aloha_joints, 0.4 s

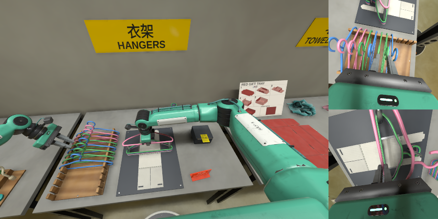R joints 76 11 -98 91 75 -80 -7, 525 49 123, 0 -1 -100, 100 0 0, 6. L joints 46 76 -58 92 115 -73 -85, 519 451 190, 0 -57 -82, -100 0 0, 22. Torso joints 755. Base. Camera 140 -6 744, 73 -8 -68, -11 -99 0
[0.797, 1.331, -1.008, 1.606, 2.006, -1.277, -1.482, 0.20, 1.322, 0.197, -1.719, 1.596, 1.309, -1.390, -0.127, 0.05, 0.755, 0.000, 0.000, 0.000]

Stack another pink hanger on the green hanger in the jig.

[0.688, 1.422, -1.034, 1.748, 2.027, -1.121, -1.489, 0.20, 1.230, 0.172, -1.780, 1.497, 1.222, -1.296, -0.157, 0.00, 0.755, 0.000, 0.000, 0.000]
